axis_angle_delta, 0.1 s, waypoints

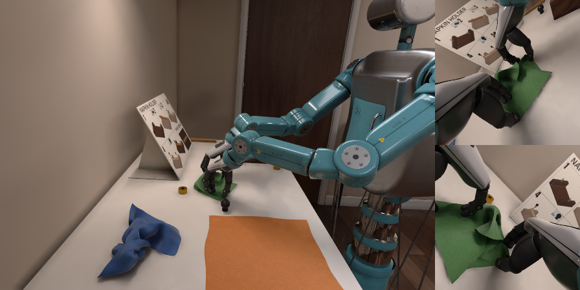R 611 -64 15, 0 0 -100, 100 3 0, 34, tips 14 22 124, 21 71 125, 4 71 125. L 598 73 15, 0 0 -100, -79 62 0, 34, tips 15 -22 124, 21 -71 126, 4 -71 125. Base. Camera 605 895 436, 0 -95 -30, -100 -2 4

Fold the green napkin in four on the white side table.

right position: -0.1 -0.1 -0.5; rotation: -0.56 0.72 0.40 0.5; gripper: 3.3; thumb: 0.1 0.3 0.0; index: 0.0 -0.2 0.1; middle: 0.0 -0.2 0.0
left position: 0.0 0.1 -0.5; rotation: 0.34 0.94 -0.04 0.3; gripper: 3.3; thumb: 0.0 -0.3 0.0; index: 0.0 0.2 0.0; middle: 0.0 0.1 0.1
base: 0.0 0.0 0.0
